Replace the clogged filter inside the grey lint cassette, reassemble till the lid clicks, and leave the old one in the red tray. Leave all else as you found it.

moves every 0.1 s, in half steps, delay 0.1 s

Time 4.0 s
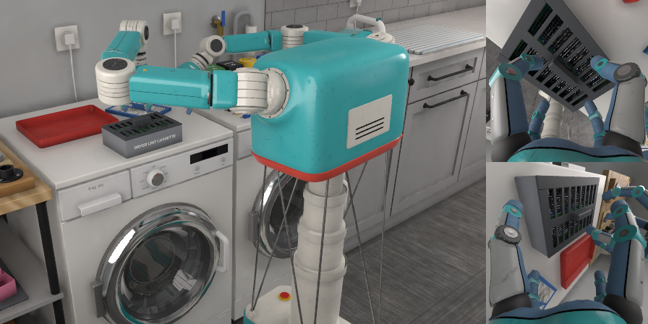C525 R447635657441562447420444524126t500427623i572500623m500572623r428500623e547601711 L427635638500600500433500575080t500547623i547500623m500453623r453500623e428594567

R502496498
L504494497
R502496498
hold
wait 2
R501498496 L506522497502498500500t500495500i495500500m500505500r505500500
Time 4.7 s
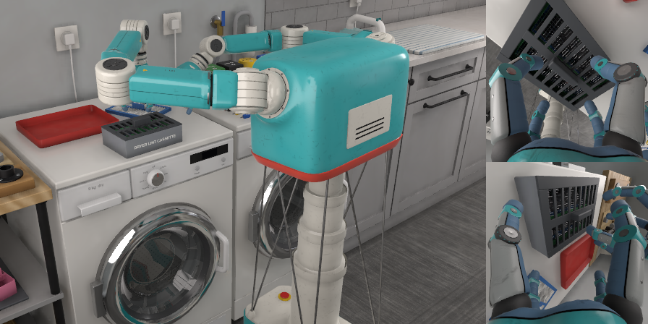C525 R447635656441562447420444523126t500427623i572500623m500572623r428500623e547601711 L427634638500600500433500575080t500547623i547500623m500453623r453500623e428594567

R499500494 L512544496
R497504492 L510548497t500495500i495500500m500505500r505500500
R497504492 L504540499t500495500i495500500m500505500r505500500
R497504494 L502530500t500495500i495500500m500505500r505500500
R497504494 L502518498t500495500i495500500m500505500r505500500
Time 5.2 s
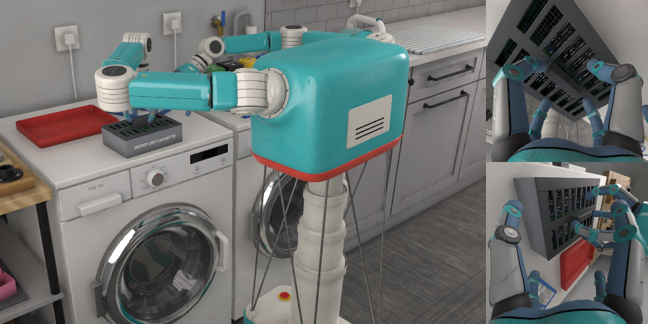C525 R447636655442562447420444523126t500427623i572500623m500572623r428500623e546601710 L428644638500600500433500574068t500541623i541500623m500459623r459500623e428599565

R497504492 L502506498t500494500i499500500m500505500r505500500
R499504492 L502500500t500494500i501500500m500505500r505500500
R499504492 Lt500494500m500505500r505500500
R497504492 L502498500t500494500m500505500r505500500
R497502492 Lt500494500m500505500r505500500
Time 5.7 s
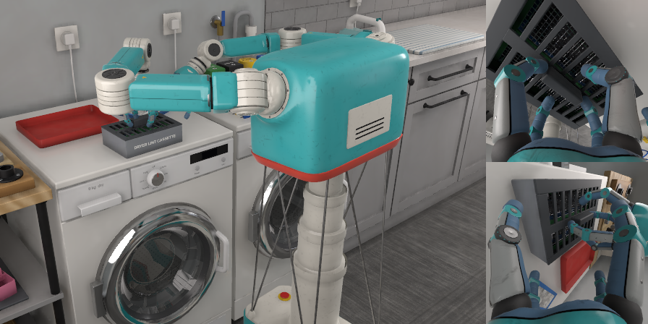C525 R446638654441562447420444523126t500427623i572500623m500572623r428500623e545602708 L428647638500600500433500574052t500532623i540500623m500466623r466500623e428600565

R497502492 Lt500494500m500505500r505500500
R497504492 Lt500494500m500505500r501500500
R497504492 Lt500494500m500505500
R497504492 Lt500494500m500505500
R497504492 Lt500494500m500505500
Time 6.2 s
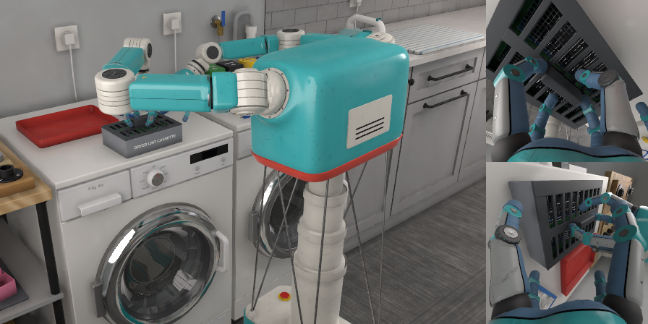C525 R445639652441562447420444524126t500427623i572500623m500572623r428500623e544604707 L429647638500600500433500574035t500522624i541500623m500473623r469500624e428600565

R497504492 Lt500494500m500505500
R497502492 Lt500494500m500505500
R497502492 Lt500494500m500505500
R497504492 Lt500494500m500505500
R499504492 Lt500494500m500505500
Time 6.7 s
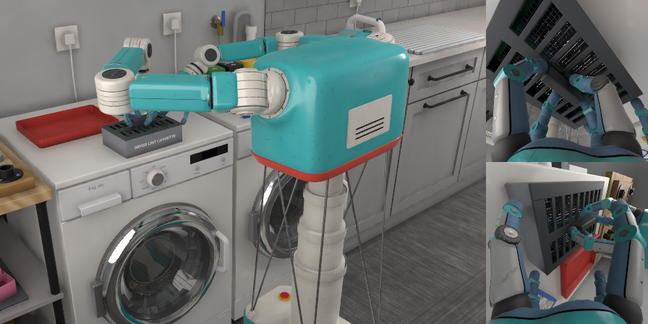C525 R443641650441562447420444524126t500427623i572500623m500572623r428500623e542605705 L429647638500600500433500574019t500513624i541500623m500480623r469500623e428600565

R499502494 Lm500506500
R499502494 Lt500500499m500506500
Lm500506500
R500500498 Lt500483490i479500495m500519488r521500492
Lt500470479i459500482m500534471r539500478
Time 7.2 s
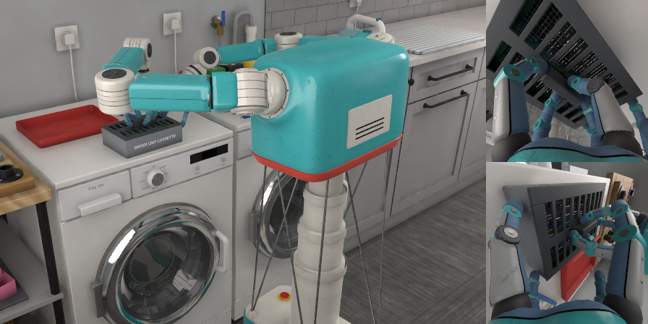C525 R443643649442562447420444523126t500427623i572500623m500572623r428500623e542605704 L429647638500600500433500574011t500511624i541500623m500486624r468500623e428600565

R500496498 Lt500464468i449500468m500541454r548500463
Lm500541455
R502496498 Lr546500464
Li451500469
hold
hold
L502494498
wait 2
R497498494 L502492500502500500500
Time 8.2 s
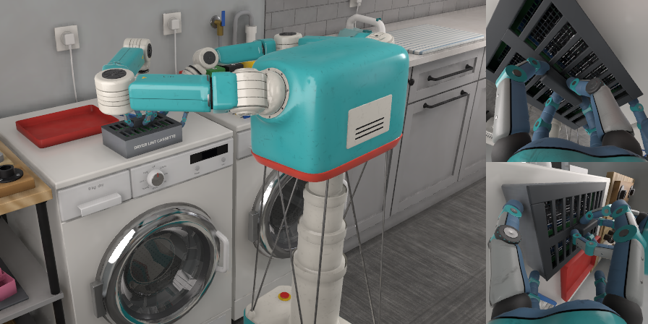C525 R442643649441562447420444523126t500427623i572500623m500572623r428500623e542606703 L428647638500600500433500574006t500508623i538500622m500488623r471500622e428600565

R495498493 L504492499504500497500
R497498492 L504492501505500495500
L506490503505500493500t500467469i451501469r546501464
R499498496 L511484507509500491500
L514478510513500488500
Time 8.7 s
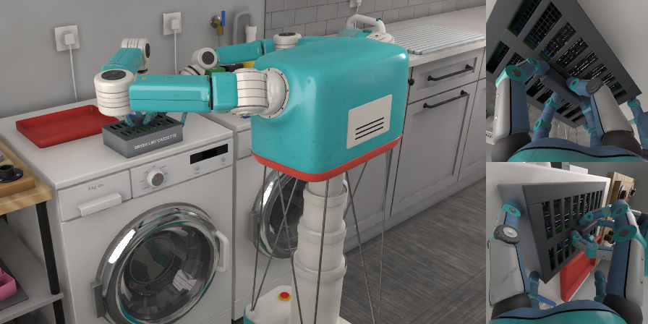C525 R442643648442562448420445523126t500426623i572500623m500572623r426500623e541606702 L429647638504600503433500574006t500508623i538500622m500488623r471500623e428600564

R497500492t500502501 L514474512514502486500
R497500492498500502500t500503501r503500501 L511480507510500486500
Rt500503501 L509482507511500488500
R502500498 L509482505509500491500
R513498508r503500501 L497482494498500502500
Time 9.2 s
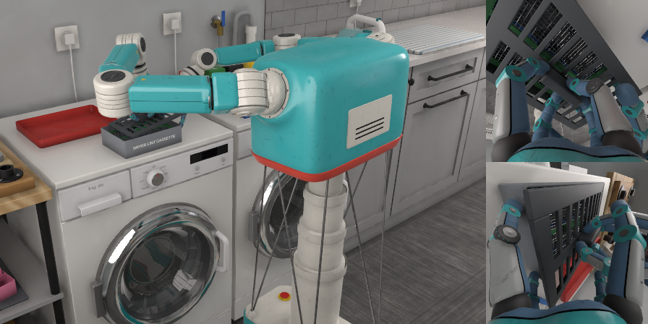C525 R441643648441562447420444523126t500427623i572500623m500572623r426500623e540606701 L432642641514598513433500574006t500508623i537500622m500488623r471500622e428600562

R527492521t500502501 L486482486488500514500
R539476535t500500501r500500501e531478548 L486482484481500521500
R546460540t500499500r499500500 L488482485481500521500
R546442542 L495488491488500514500t500467470i451501469r546501464
R546428540 L499494496i451501469r546501464
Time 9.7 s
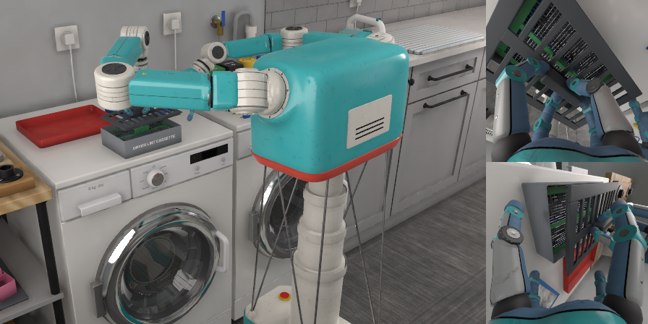C525 R450638655441561447421444524126t500428624i572500623m500572623r428500624e547602711 L428638638501600502433500574006t500508623i537500622m500488623r471500622e428597565

R548420538 L500496498498500502500i451501469r546501464
R548418538 Li451501470r546501464
R541428535e536460529 Li451501470r546501464
R532442526 L502498500i451501470r546501464
R518466514 Li451501470r546501464
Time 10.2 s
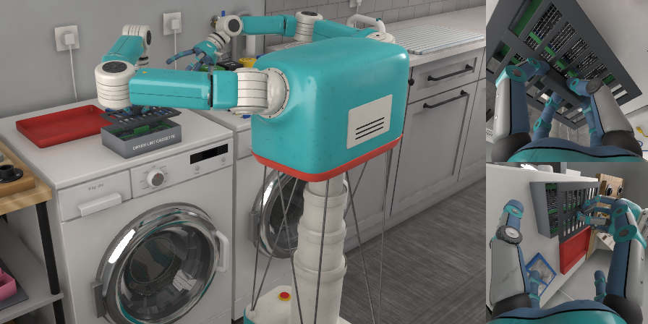C525 R461619666441561447420444524126t500428624i572500623m500572623r428500623e558592722 L428638638500600500433500574006t500508623i537500622m500488623r471500622e428596566

R508488503 Lt500467471i451502470r546502464
R502498500 Li451502470r546502464
L502496498i451502470r546502464
Li451502470r546502464
Li451502470r546502464
L502498498i451502470r546502464
Li451502470r546502464
Li451502470r546502464
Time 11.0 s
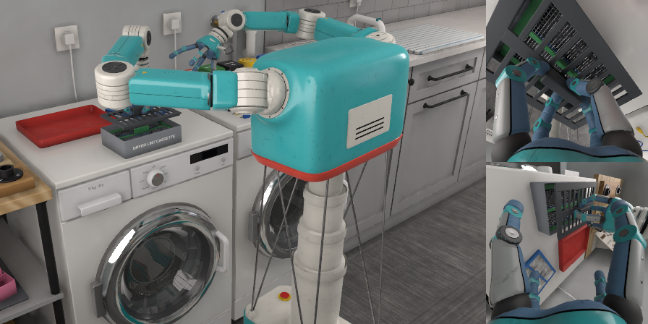C525 R462616667441561447420444524126t500428624i572500623m500572623r428500623e561590723 L428638638500600500433500574006t500508623i537500622m500488623r471500622e428596566

Li451502470r546502464
Li451502470r546502464
Li451502470r546502464
R510496503502500500500 L502498500500496500500i451502470r546502464
R527494508503500495500 L502498502500490500500i451502470r546502464
R551494519507500493500 L503496504502486500500i451502470r546502464
R573492530511500488500 L503496506502482500500i451502470r546502464
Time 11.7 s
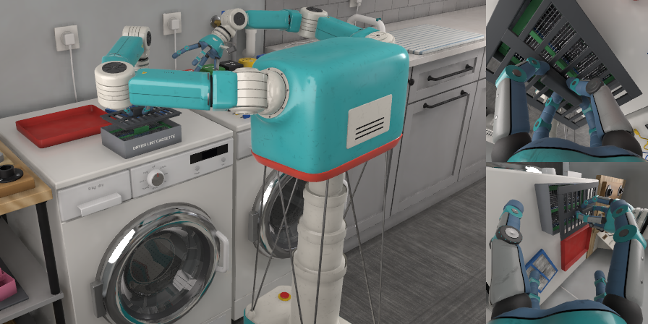C525 R466616668443563448419446523126t500428624i572500623m500572623r428500623e562589724 L428638638500600500429500571006t500508623i537500622m500488623r471500622e428596566

R590492538514500486500e567464531 L503496504500482500500i451502470r546502464
R600492541514500484500e575464530 Li451502470m500541455r546502464
R604492540514500482500e580468527 Li451502470r546502464
R607490542516500482500e580470521 Li451502469r546502464
R607492542516500482500e583472517 Li451502469r546502464
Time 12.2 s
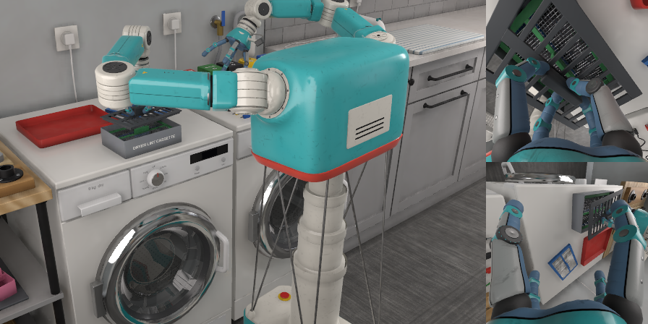C525 R491615679452577457412455517126t500428624i572500623m500572623r428500623e581581732 L429638639500600501423500564006t500508623i537500622m500488623r471500622e428596567

R605492542516500484500e582474511 Li451503470r546502464
R605492542516498484500e584476507 Li451503470r546502464
R605490542516498482500 Li451503470r546502464
R605492542516500482500 Li451503470r546502464
R605492542514500482500 Li451503469r546502463
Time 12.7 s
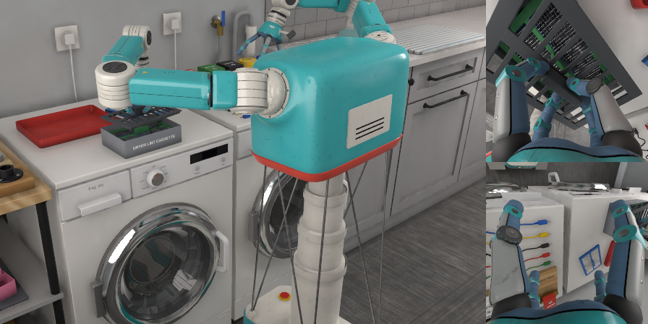C525 R520614691465589469406467511126t500428624i572500623m500572623r428500623e603574735 L429638639500600501423500564006t500508623i537500622m500488623r471500622e428596567

R605492542514500482500 Li451503469r546502463
R605492542516500482500 Lt500468472i451503470r546502464
R598492539516500484500 Li451503470r546503464
R589494534512500486500 Li451503470r546503464
R570496527511500488500 Li451503470r546503464
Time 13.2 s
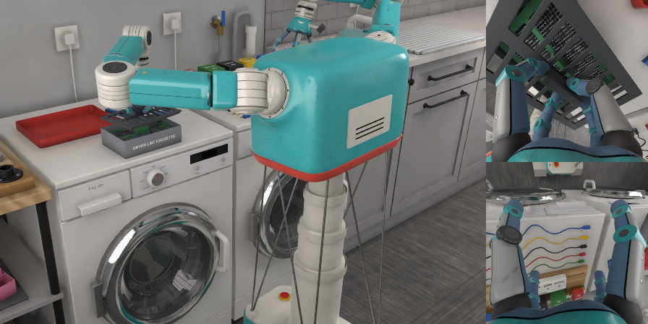C525 R547612703479596482402480507126t500428624i572500623m500572623r428500623e626571731 L429638639500600501423500564006t500508623i537500622m500488622r471500622e428596567

R549496520507500491500 Li451503470r546503464
R528496512503500494500 Li451503470r546503464
R511496505502500498500 Li451503470r546503464
Li451503470r546503464
Li451503470r546503464
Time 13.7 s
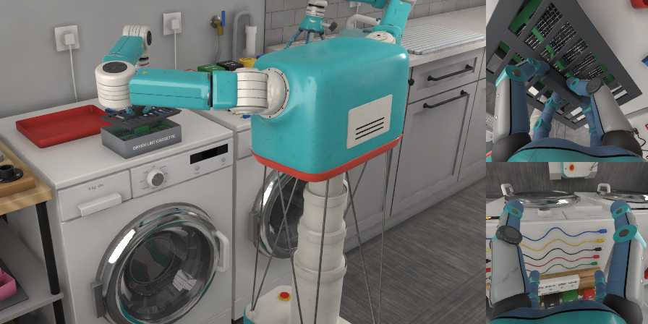C525 R557612707484598486401485507126t500428624i572500623m500572623r428500623e636571728 L429638639500600501423500564006t500508623i537500622m500488622r471500622e428596567

Li451503470r546503464
Li451503469r546503463 B500500496
Li451503469r546503463 B500500484
Li451503469r546503463 B500500466
R506498497 L504496501i451503469r546503463 B500499450
Li451503469r546503463 B500498440
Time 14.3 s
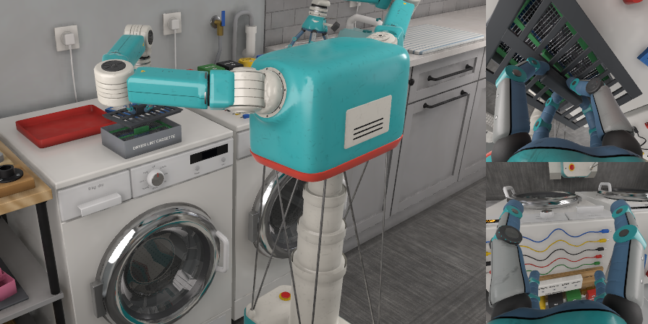C525 R561612707484598487402485511126t500428624i572500623m500572623r428500623e641571724 L430638644500600501426500567006t500508623i537500622m500488622r471500622e426596572

R502498502 Li451503469r546503463 B500496434
Li451503469r546503463 B500494433
Li451503469r546503463 B500492439
Li451503469r546503463 B500490450
Li451503469r546503463 B501488464
